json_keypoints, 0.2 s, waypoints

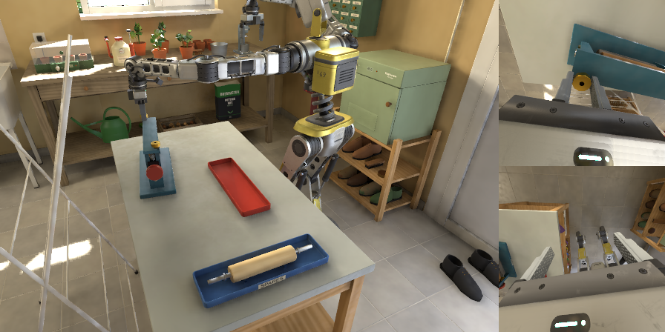R 436 31 412, 0 0 -100, 0 -100 0, 110. L 351 689 197, 0 0 -100, -93 38 0, 31. Base. Camera -916 1178 720, 66 -55 -51, -64 -77 0
{"right": {"points": [436.1, 31.1, 532.1, 436.3, 96.1, 412.1, 436.1, -33.9, 412.1]}, "left": {"points": [351.4, 689.2, 316.8, 327.6, 698.7, 196.8, 374.7, 679.4, 196.7]}, "base": [0.0, 0.0, 0.000]}

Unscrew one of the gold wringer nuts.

{"right": {"points": [436.1, 31.3, 532.4, 436.3, 96.4, 412.5, 436.2, -33.6, 412.4]}, "left": {"points": [351.4, 689.2, 316.7, 341.2, 689.1, 196.7, 361.3, 688.8, 196.7]}}
